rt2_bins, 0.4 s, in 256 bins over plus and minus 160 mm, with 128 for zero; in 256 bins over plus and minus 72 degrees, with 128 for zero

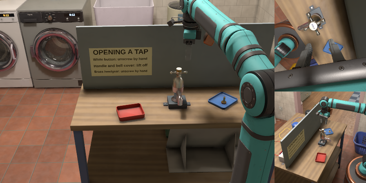R 585 -112 1101, 0 0 -100, 81 -59 0, 42. Camera -413 582 1646, 78 -35 -52, -42 -91 -2

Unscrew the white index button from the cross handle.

0 133 144 127 127 128 84 158
